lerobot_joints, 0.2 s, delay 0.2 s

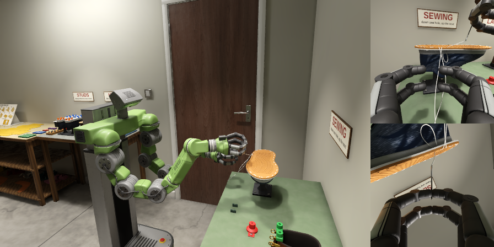R joints -11 27 48 74 37 -70 -59, 738 1 1079, 90 44 0, -41 83 36, 0, tips 18 -7 130, 18 5 130, -18 5 131, -18 -6 130. L joints -7 -15 66 86 17 -55 103, 671 117 950, 99 -15 -1, -15 -99 0, 22, tips 18 19 130, 18 -19 131, -18 -19 131, -18 19 130. Torso joints 413. Base. Camera 890 -1037 1444, -40 89 -24, 92 40 -5
{"right_j1.pos": -11.5, "right_j2.pos": 27.0, "right_j3.pos": 47.5, "right_j4.pos": 73.8, "right_j5.pos": 36.5, "right_j6.pos": -69.6, "right_j7.pos": -58.7, "right_grip.pos": 0, "right_thumb_x.pos": 18.4, "right_thumb_y.pos": -6.5, "right_thumb_z.pos": 129.9, "right_index_x.pos": 18.4, "right_index_y.pos": 5.5, "right_index_z.pos": 130.2, "right_middle_x.pos": -18.4, "right_middle_y.pos": 5.4, "right_middle_z.pos": 130.6, "right_ring_x.pos": -18.4, "right_ring_y.pos": -6.4, "right_ring_z.pos": 130.3, "left_j1.pos": -7.1, "left_j2.pos": -15.4, "left_j3.pos": 65.6, "left_j4.pos": 86.3, "left_j5.pos": 16.6, "left_j6.pos": -54.7, "left_j7.pos": 102.8, "left_grip.pos": 17, "left_thumb_x.pos": 18.4, "left_thumb_y.pos": 18.5, "left_thumb_z.pos": 130.3, "left_index_x.pos": 18.4, "left_index_y.pos": -19.0, "left_index_z.pos": 130.7, "left_middle_x.pos": -18.4, "left_middle_y.pos": -18.8, "left_middle_z.pos": 130.6, "left_ring_x.pos": -18.4, "left_ring_y.pos": 18.5, "left_ring_z.pos": 130.4, "t1.pos": 412.6, "forward.pos": 0.0, "left.pos": 0.0, "turn_left.pos": 0.0}

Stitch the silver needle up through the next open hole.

{"right_j1.pos": -21.5, "right_j2.pos": 18.6, "right_j3.pos": 54.2, "right_j4.pos": 81.1, "right_j5.pos": -11.6, "right_j6.pos": -79.9, "right_j7.pos": 2.6, "right_grip.pos": 0, "right_thumb_x.pos": 18.4, "right_thumb_y.pos": -4.2, "right_thumb_z.pos": 128.4, "right_index_x.pos": 18.4, "right_index_y.pos": 2.4, "right_index_z.pos": 127.7, "right_middle_x.pos": -18.4, "right_middle_y.pos": -0.2, "right_middle_z.pos": 127.8, "right_ring_x.pos": -18.4, "right_ring_y.pos": -0.8, "right_ring_z.pos": 127.5, "left_j1.pos": -7.1, "left_j2.pos": -15.4, "left_j3.pos": 65.6, "left_j4.pos": 86.2, "left_j5.pos": 16.5, "left_j6.pos": -54.8, "left_j7.pos": 102.9, "left_grip.pos": 17, "left_thumb_x.pos": 18.4, "left_thumb_y.pos": 18.7, "left_thumb_z.pos": 130.3, "left_index_x.pos": 18.4, "left_index_y.pos": -18.7, "left_index_z.pos": 130.6, "left_middle_x.pos": -18.4, "left_middle_y.pos": -19.0, "left_middle_z.pos": 130.5, "left_ring_x.pos": -18.4, "left_ring_y.pos": 18.6, "left_ring_z.pos": 130.3, "t1.pos": 412.6, "forward.pos": 0.0, "left.pos": 0.1, "turn_left.pos": 0.0}
